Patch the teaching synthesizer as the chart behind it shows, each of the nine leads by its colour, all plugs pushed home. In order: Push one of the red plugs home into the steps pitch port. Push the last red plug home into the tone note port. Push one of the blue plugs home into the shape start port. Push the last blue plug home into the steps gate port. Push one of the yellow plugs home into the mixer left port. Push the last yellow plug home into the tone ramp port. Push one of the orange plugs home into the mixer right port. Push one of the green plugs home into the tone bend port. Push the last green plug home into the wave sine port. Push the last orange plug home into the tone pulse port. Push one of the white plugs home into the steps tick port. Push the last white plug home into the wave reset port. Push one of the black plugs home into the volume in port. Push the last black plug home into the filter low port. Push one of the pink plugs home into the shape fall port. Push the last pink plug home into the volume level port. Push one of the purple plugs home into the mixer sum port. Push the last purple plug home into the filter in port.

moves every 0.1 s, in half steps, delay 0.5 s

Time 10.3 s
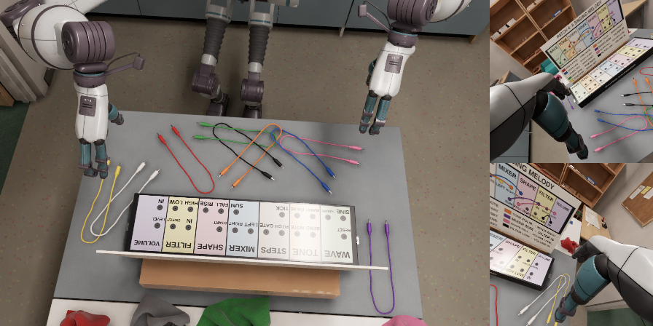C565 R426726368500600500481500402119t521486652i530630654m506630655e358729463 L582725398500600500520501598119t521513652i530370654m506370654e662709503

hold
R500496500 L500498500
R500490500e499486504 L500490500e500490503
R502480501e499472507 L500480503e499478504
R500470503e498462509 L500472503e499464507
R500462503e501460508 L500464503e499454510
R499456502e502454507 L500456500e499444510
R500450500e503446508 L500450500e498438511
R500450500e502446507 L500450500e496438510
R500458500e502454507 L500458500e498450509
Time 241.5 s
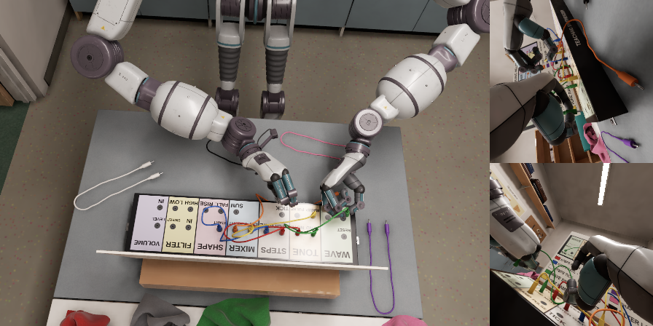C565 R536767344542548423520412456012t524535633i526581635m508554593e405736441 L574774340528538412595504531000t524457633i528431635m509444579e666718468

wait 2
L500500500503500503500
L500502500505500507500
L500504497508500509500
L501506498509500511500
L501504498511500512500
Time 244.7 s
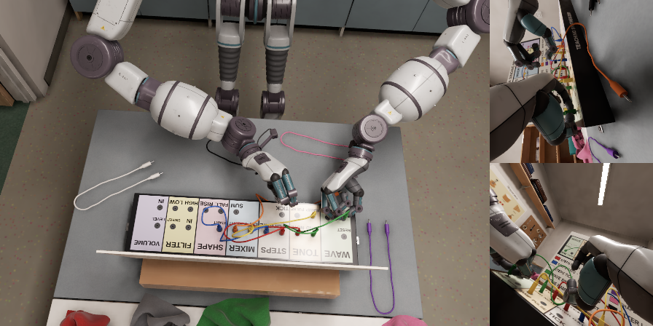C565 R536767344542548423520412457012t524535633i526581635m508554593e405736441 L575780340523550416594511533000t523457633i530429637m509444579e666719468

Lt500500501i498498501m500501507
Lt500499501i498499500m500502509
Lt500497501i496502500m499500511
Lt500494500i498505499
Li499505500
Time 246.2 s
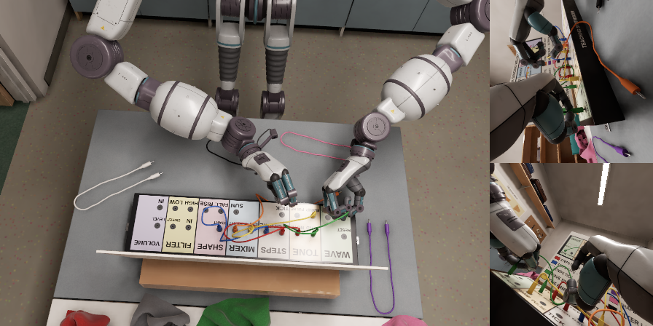C565 R536767344542548423520412457012t524535633i526581635m508554593e405736441 L574776339523549416594511532000t524453632i528432635m509446590e667716467

L503512500m500500496
L503518500m500500496
L504526501
L507530501m500499498
L507528501
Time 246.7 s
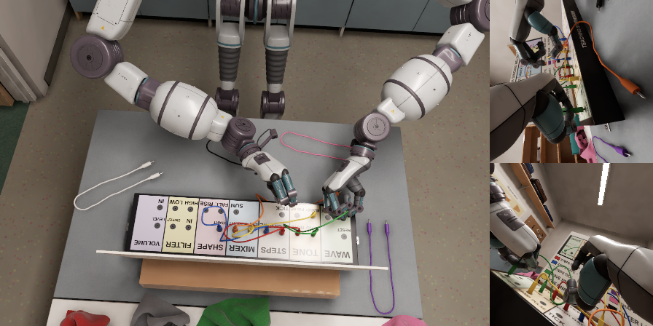C565 R536767344542548423520412457012t524535633i526581635m508554593e405736441 L575776339523549416594511532000t524452632i528432635m509445583e667716467

hold
hold
L503512500500500500500t504484492i503518490m500500501
L502506501t503493496i501508495m500501506
L500500500t501504501i499497500m500501511
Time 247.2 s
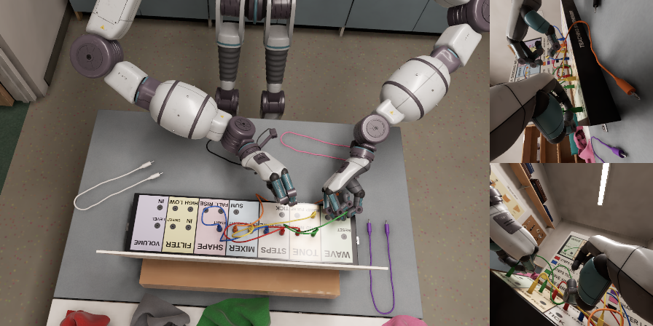C565 R536767345542548423520412457012t524535633i526581635m508554593e405736442 L575778339523549416594512532000t523451631i528431634m509444579e666718468

L500496500t501508502i499493501m500499509
L498494499t501508502i499493501m500500503
L498492499i499494501m500500503
L498494499t501502500i500498500m500500503
Lt500499500i500501500m500500504
Lt500499500
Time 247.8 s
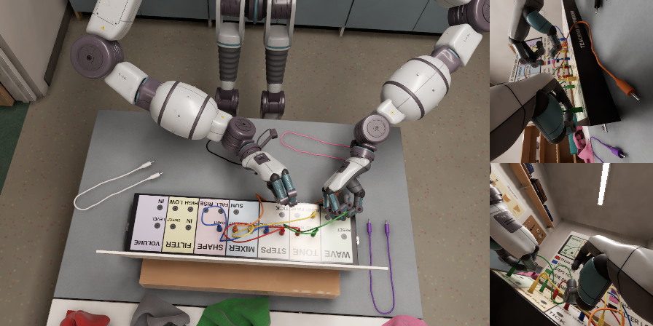C565 R536767344542548423520412456012t524535633i526581635m508554593e405736441 L575778339522550416594513533000t523454632i527429634m509446587e666718468

Li500501500
hold
hold
L499502502
hold
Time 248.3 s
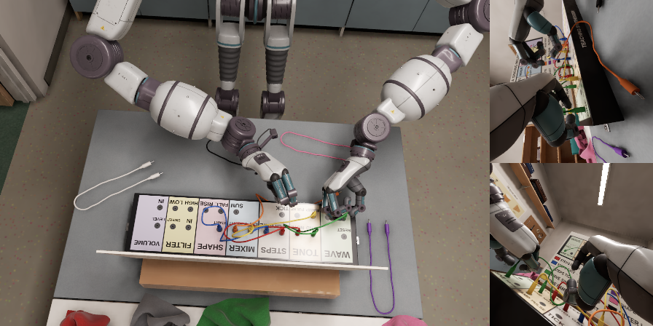C565 R536766344542548423520412457012t524535633i526581635m508554593e405736441 L575777339523549416594512532006t524460633i526423635m509445592e667717468

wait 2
Lt500497500i501504500
Lt500495500i501505500
Li501505500
Lt500496500i500505500
Lt500501500i500505500
Li500505500
L500502500t500496498i501504498m500500499
Lt501486494i502511493m500500496
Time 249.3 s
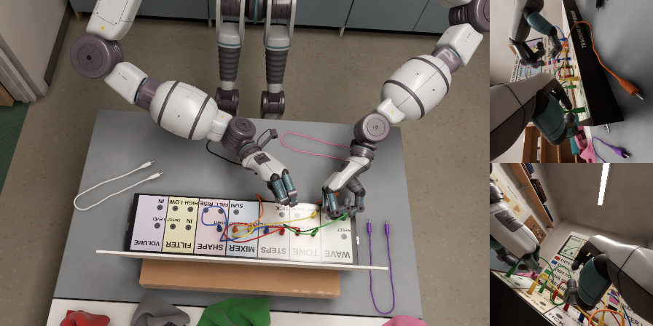C565 R536767344542548423520412457012t524535633i526581635m508554593e405736441 L574777339523549416594512532000t524456633i527428635m509445593e666717468

Lt503478489i504517488
Lt503478488i504519487m500500496
Lm500500496
Lm500500496
Lm500500496
